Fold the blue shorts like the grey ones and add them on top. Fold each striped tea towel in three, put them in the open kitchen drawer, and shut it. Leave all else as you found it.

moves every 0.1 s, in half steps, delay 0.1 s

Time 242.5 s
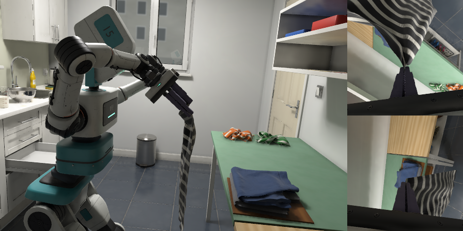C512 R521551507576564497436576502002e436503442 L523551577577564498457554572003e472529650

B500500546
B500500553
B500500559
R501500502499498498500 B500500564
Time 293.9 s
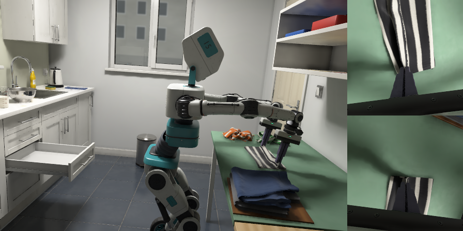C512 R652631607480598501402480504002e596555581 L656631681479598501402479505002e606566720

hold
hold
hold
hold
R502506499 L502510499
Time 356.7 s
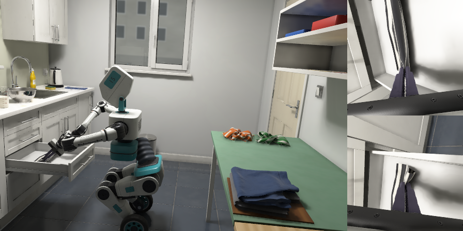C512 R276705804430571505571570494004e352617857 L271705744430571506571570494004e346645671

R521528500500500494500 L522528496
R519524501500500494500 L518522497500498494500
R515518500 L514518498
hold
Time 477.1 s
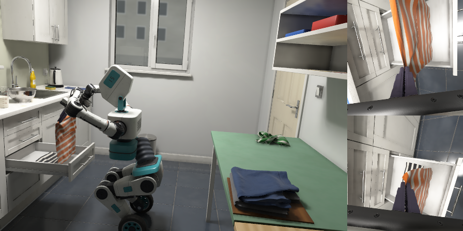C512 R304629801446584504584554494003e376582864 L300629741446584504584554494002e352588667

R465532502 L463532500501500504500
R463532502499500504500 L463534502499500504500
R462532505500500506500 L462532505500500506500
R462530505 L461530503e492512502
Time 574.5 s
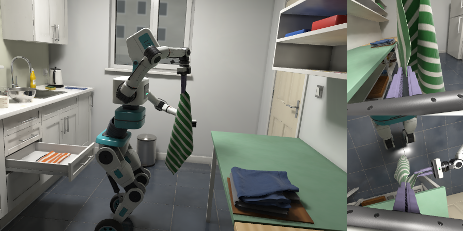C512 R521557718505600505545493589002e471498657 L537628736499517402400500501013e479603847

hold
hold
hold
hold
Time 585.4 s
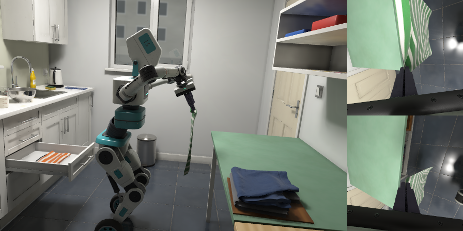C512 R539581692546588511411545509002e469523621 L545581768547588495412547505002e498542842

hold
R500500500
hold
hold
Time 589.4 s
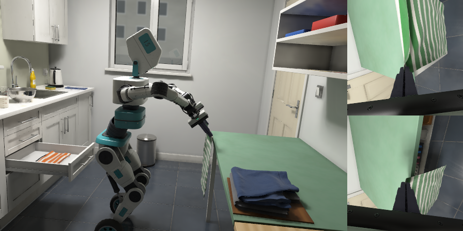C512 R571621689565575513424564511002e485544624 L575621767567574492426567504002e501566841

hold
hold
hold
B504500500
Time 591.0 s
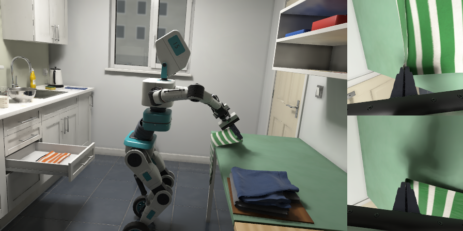C512 R628621685565575513424564511002e545544620 L631621763567574492426567504002e561566837

B566500500
R500500500499502498500 B562500500
B558500500
B552500500
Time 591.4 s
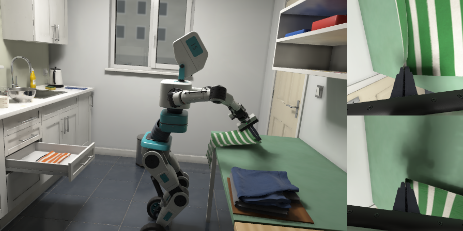C512 R656621683566574513425565511002e573544619 L660621761566574492426567504002e589566835

B545500500
B538500500
B530500500
B520500500
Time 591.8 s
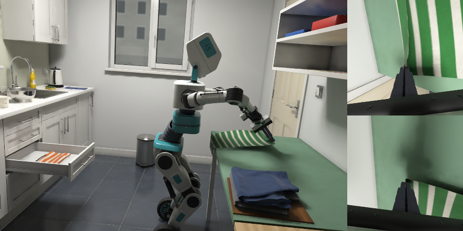C512 R675621682566574513425565511002e590544618 L679621760566574492426567504002e606566834

B511500500
hold
hold
hold
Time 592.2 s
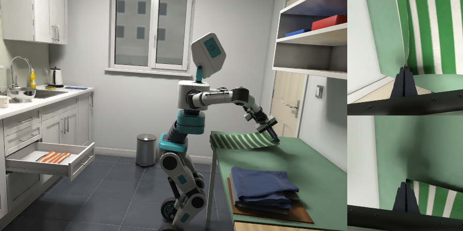C512 R679621682566574513425565511002e593544617 L683621759567574492426567504002e609566834

hold
R500500500
hold
hold
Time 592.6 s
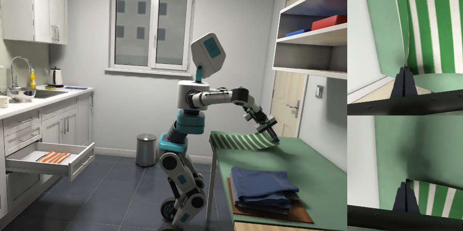C512 R679621682566574513425565511002e593544617 L683621759567574492426567504002e609566834

hold
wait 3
R512502499 L512502499
R529506498 L529506498
R543510496499500498500 L543510496499500498500
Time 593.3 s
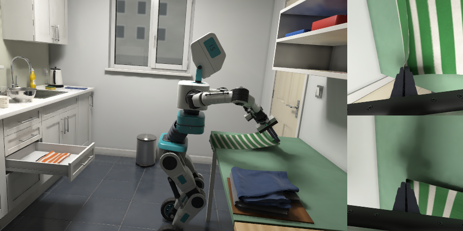C512 R682622682566574513425565511002e594544619 L686622759567574492426567503002e610567833

R551510496501500498500 L551510496
R555508497 L555510497499500496500
R557510496501500498500 L555510497
R557508496e522508527 L555510497
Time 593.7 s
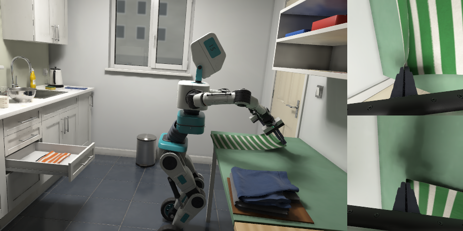C512 R694624681566574513425565512002e598547623 L697624759568573492427568503002e613568828

R557508494499500496500e523506531 L557508496499500498500
R557506494499500496500 L557508496499500496500
R553508495 L553508497
R545506497501500498500 L545506497
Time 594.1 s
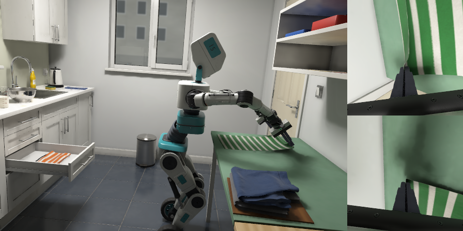C512 R706626680567573513426566512002e603549630 L709626758568573492427569503002e616570821

R534504496 L533504499501500498500
R518502497499500498500 L518502499
R506500498
R500500500
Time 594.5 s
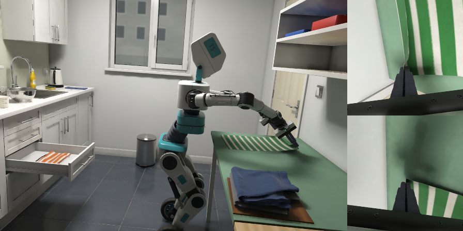C512 R710626680568572513427567512002e605551633 L714627758569572492428569503002e617570818

hold
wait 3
L498500501
hold
hold
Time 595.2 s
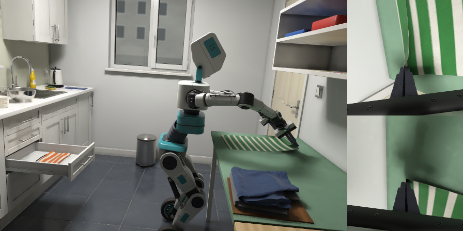C512 R710627680568572513427567512002e605551633 L714627758569572492428569503002e617570818

hold
R496488499 L496488499
R492474500498500499500 L489474499
R485460500496498499500 L484460501500498500500
R480452502496498499500 L478454502500496500500e498470513
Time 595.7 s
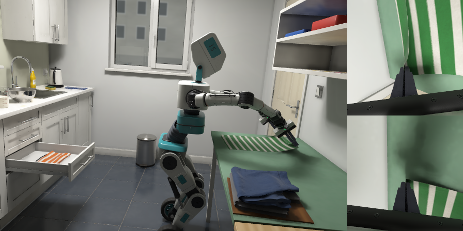C512 R709623680569572513427568511002e604548631 L712623757569572492428569503002e617568820

R473454501496498499500 L470456503500496500500
R465462502 L463462502
R459468501e477470478 L457468502500498500500
R454472501e474472476 L452472501
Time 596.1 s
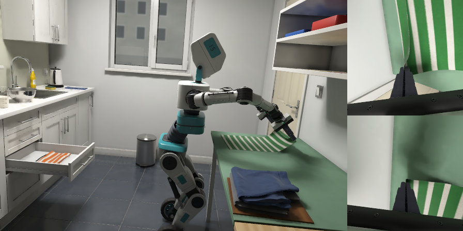C512 R702614680569572512427568509002e599542626 L705614758569572493428570501002e615563824

R452474501e474478476 L451474502
R452478501e474482476 L451476502
R452484501500498500500e474484476 L449482502500498500500
R451492502 L449490502
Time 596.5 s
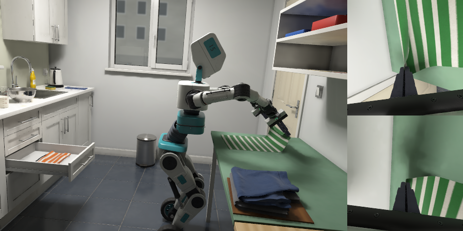C512 R692608680569572512427568508002e594538621 L694608758570572494428570501002e612561829

R449500502 L446500501
R447506503 L447508503
R447510503 L444512502
R447510503 L444510502
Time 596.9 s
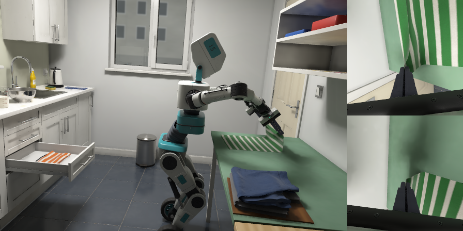C512 R680608681569571513427568508002e589538616 L682609759570571494428570500002e609562834

R446510501 L444510502501498502500
R446512501501498502500 L447512503
R451518502e483502484 L449518502
R453524503 L449524502
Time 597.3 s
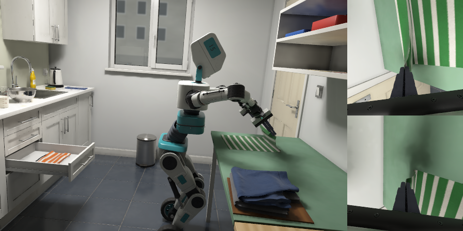C512 R669611681568572513427568508002e584539611 L670611759569572495428570500002e608563836

R453528503498500501500 L451528504
R454532501499498502500 L452532501501498502500
R456534500 L454534501e500508500
R457534502 L454534501501500502500e498510501
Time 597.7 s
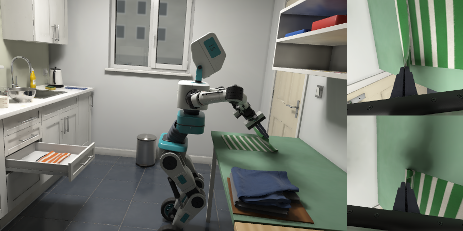C512 R659617681568572513426567507002e582543608 L659617759569572495428569499002e607566837

R457534502499500502500 L455534503501500504500
R459536501 L457538502
R461542501e497540490 L461540501501500502500
R463542500501500502500e495542489 L465542500499500502500
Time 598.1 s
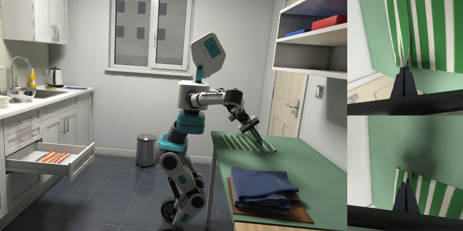C512 R649625682567573513426567506002e581549607 L650625760568573496427568500002e606570837

R471536500 L471536500
R478526502499500502500 L478526502501500502500
R488514501 L488514501
hold
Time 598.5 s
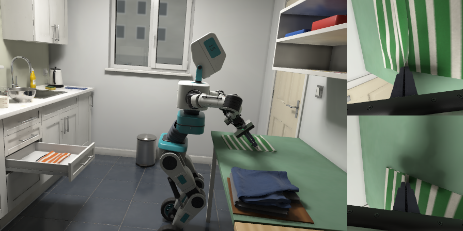C512 R644632682566574513425565506002e582553606 L644632760567574495426567500002e605574837

hold
L500500500
hold
R502500499500500500510 L500500500500500500510
R502498499500500500509 L502498501500500500509
R504496499500500500520 L504496501500498500520
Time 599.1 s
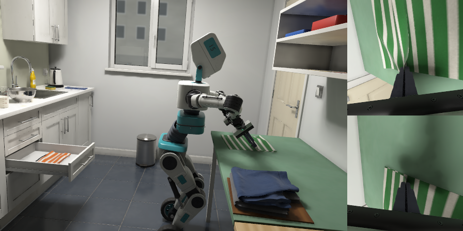C512 R643632682565575513424565506002e582553606 L644632760566575495425567500002e605574837

hold
R502498499 L502498499
L502498499
hold
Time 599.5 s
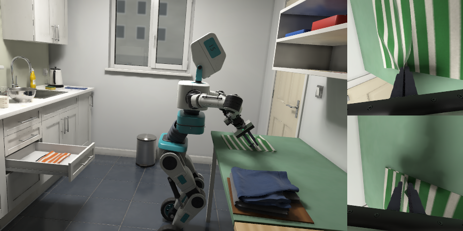C512 R644631682565575513424565506022e581553606 L645632760566575496425567499008e606574837

hold
hold
hold
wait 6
R494494500499500502500 L494494502501500504500
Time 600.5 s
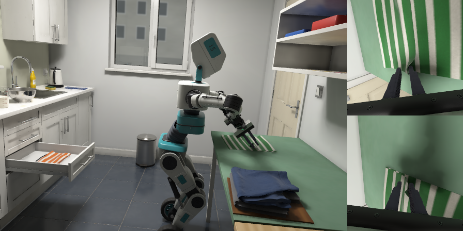C512 R644631682565575513424565506022e581553606 L645632760567575496425567499022e606574837

R488488501498500507500 L488486501500502508500
R482480501499498511500 L482478501501502510500
R480474502498498515500 L479476500500500515500
R482470501497500518500 L483472499501498518500
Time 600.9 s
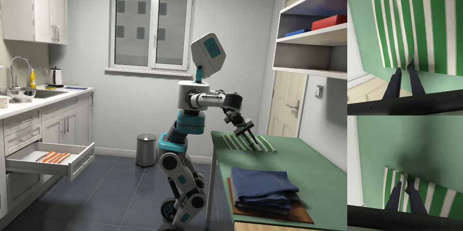C512 R641628682561579513421561505022e580549606 L642628760562579496421562500022e606570837

R487468499495502518500 L488468501501500518500
R492468500493502519500 L490468501501500518500
R492468500495500518500e505460517 L492468500501500518500
R494474500496500516500 L494474500503500516500
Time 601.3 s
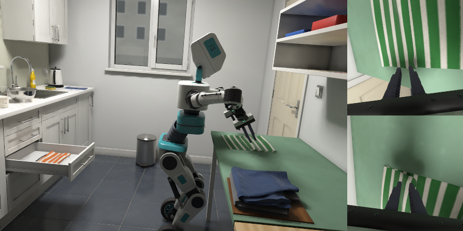C512 R638621682549586509413549503022e581540609 L639621760550586497414550500022e607564837

R494480500497500511500 L496480499501500512500
L498490501
L500496500
R500500500
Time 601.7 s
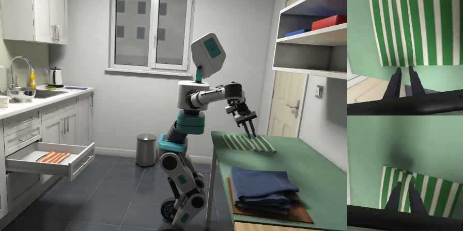C512 R637618682544590507410544502022e581538610 L638618760544590497410544500022e607562837

L500500500
R502500499499500502504 L502500499500500500504
R513496502498500507500 L513496496502500506500
R529492506496500509509 L527492492501500510509
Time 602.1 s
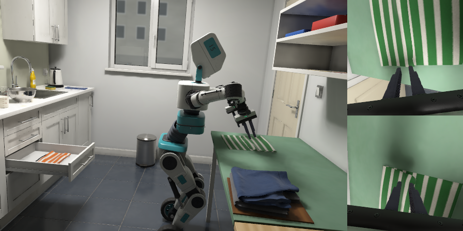C512 R638618682542590507409542502022e582537611 L638618760543590497410543501022e608562836

R544488508494502516500 L543486490501500516500e515484481
R553484510493502521504 L552484485502500520504
R558480512493500521500 L558482483502500522500
R557484511493500521503 L558484483502500522503
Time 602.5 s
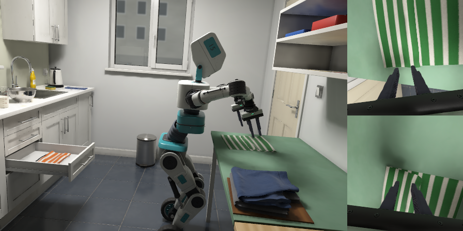C512 R648614684530595503405530502035e592533620 L648615757531595499405531501035e612559830

R558496512496500522500 L558494485502500520500
R557510511498500521500 L556510486502500520500
R557522509499500519500 L556524486500500521500
R557528509499502519505 L556530486500498521505
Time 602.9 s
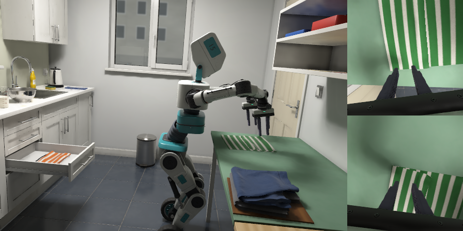C512 R660615687514599500401514500038e602537633 L661615754514599500401514502038e618559818

R557530509500502521500 L557530488502498520500
R557528509499500519500 L555528488501500518500
R547524505500500515500 L545524489500500515500
R535518505501500510500 L533518492499500511500
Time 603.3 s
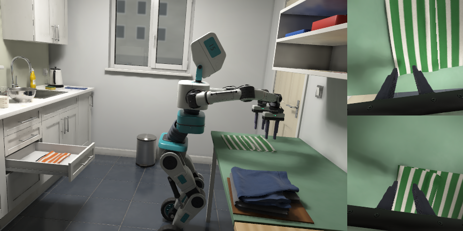C512 R671621689498600500400498501043e611546650 L672621751497600500400497501043e622561803

R519508501499502504500 L520510496
R508502500
R502498499499500498500
hold
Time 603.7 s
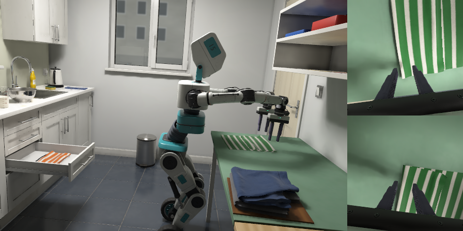C512 R675623690494600500400494501043e613548655 L675623750494600500400494501043e622562799

R501500498 L500502500
R499508498 L500508500
R500516500 L500516500
R498526501500502500500 L502526499
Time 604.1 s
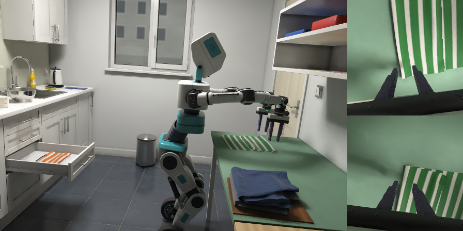C512 R675624690494600500400494501043e613549654 L675624750494600500400494501043e622563799

R498532501 L502532501501502502500
R498534499500502500500 L501534502
R498534499 L500534500500502500500
R498534501 L502532499
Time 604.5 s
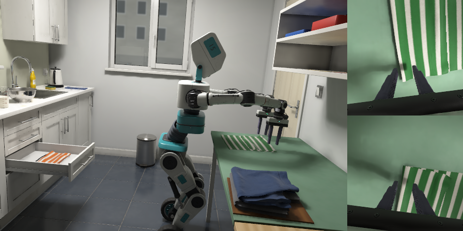C512 R674630689494600500400494502043e613553654 L676631750493600500400493502043e622566798

R500532500 L500532500
R500526500 L500528500e499506502
R500520500 L500520500
R500510500 L501508502
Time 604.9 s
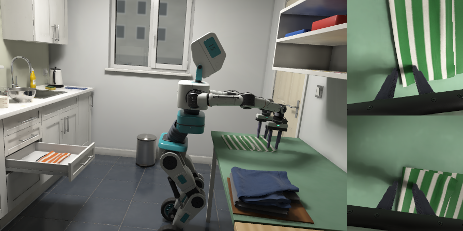C512 R674637690494600500400494502043e613556654 L676637750494600500400494503043e622568798

L500502500
R500502500
hold
R500502500500500500495 L500502500500500500495
L498502501
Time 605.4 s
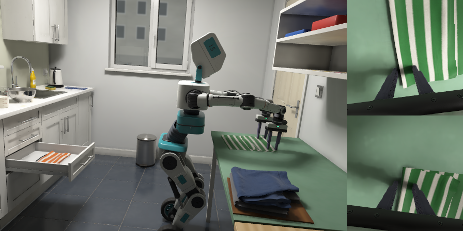C512 R674638690494600500400494502043e613556654 L676638750494600500400494503043e622568798

R498502501501500502489 L496502501501500502489
R496502499
R494502500499500504494 L496502499501500502494
R494502500 L494502500
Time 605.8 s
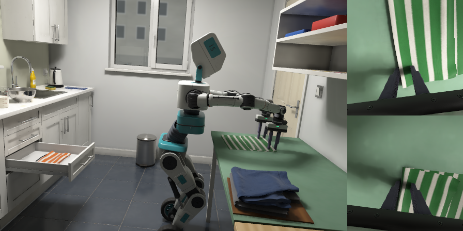C512 R674638689493600500400493502026e613556654 L675638750493600500400493503027e622568798

R494502502501500502493 L494502500499500502493
R494502502501500502500 L494502500499500504500
R494502500501500502494 L496502499501500504494
R494502500 L494502500
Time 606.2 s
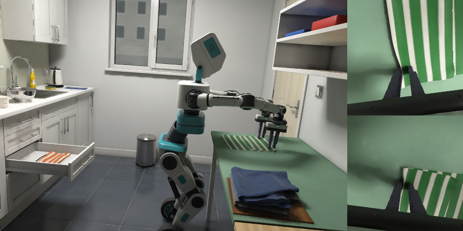C512 R673638690492600500400492503015e613556654 L674638750492600500400492503014e622568798

R496502499499500502494 L496502499501500502495
R496502501499500504500 L496502499499500502500
R494504502 L494502500499500502495
R494504500 L494502500501500502495
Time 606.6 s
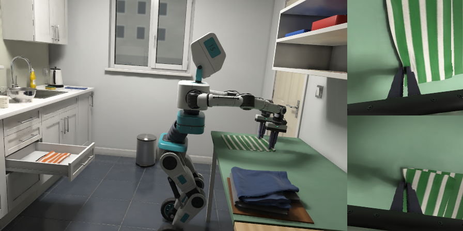C512 R672638690491600500400491503008e613556654 L674637750491600500400491503004e622568799

R494502500501500502500 L494506500501500504500
hold
hold
hold
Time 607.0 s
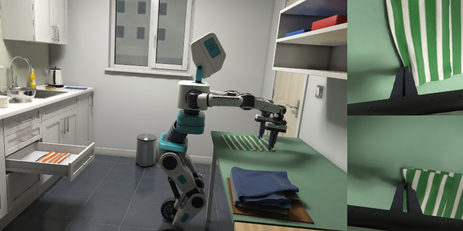C512 R671638690490600500401490503008e613556654 L673638750489599500401489503003e622569798

R498504501
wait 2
R498502501 L498502501
R498500501 L498500501
R498498501 L498498501
hold
R500498500500500500495 L501498502
hold
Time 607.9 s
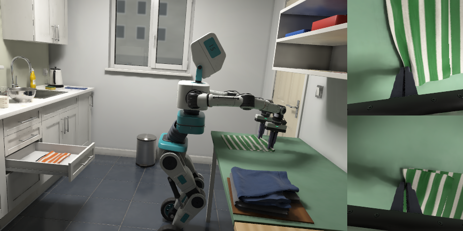C512 R671637690490599500401490503007e613556654 L673637750489599500401489503002e622568798

hold
hold
L502500499
hold
